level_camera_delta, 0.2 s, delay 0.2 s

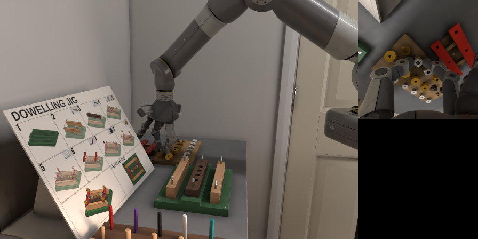R -53 342 1029, -3 100 5, -55 -6 84, 17, tips 0 -21 176, 30 123 158, 0 19 178, -30 124 158. Base. Camera 1243, 0 23 97, 100 -2 0

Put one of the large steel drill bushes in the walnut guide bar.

R500488500500500500484t500509497i500487510m500487495r500487510 B500500500
